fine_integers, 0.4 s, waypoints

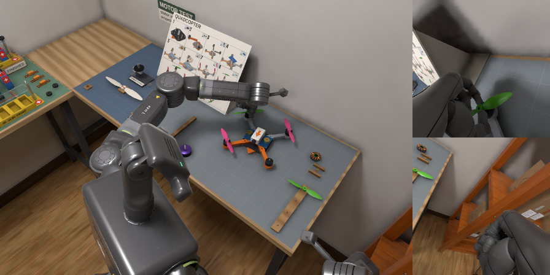R 380 -361 167, 0 0 -100, 100 -5 0, 0, tips 21 44 80, 18 48 125, 6 43 74, -10 40 66, -22 39 60. L 639 284 41, -1 0 -100, -38 -92 0, 4, tips 18 -33 107, 19 -58 108, 6 -45 62, -10 -43 56, -22 -42 51. Base. Camera -11 -362 935, 37 54 -76, 82 -57 0
38007,-36058,16664,22791,21611,-24,0,2068,4447,8009,1758,4770,12452,612,4344,7400,-982,4006,6612,-2232,3891,5956,63942,28418,4062,-30801,6120,113,368,1751,-3314,10662,1889,-5840,10797,648,-4524,6234,-991,-4263,5583,-2176,-4160,5064,0,0,0

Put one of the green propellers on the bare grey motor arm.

37998,-36119,16645,22793,21611,-11,0,2159,4462,8013,1770,4681,12377,570,4394,7404,-978,3997,6652,-2211,3832,5992,63930,28392,4106,-30798,6121,107,550,1757,-3160,10661,1862,-6012,10803,651,-4527,6226,-1004,-4289,5574,-2137,-4161,5056,-4,-11,-8
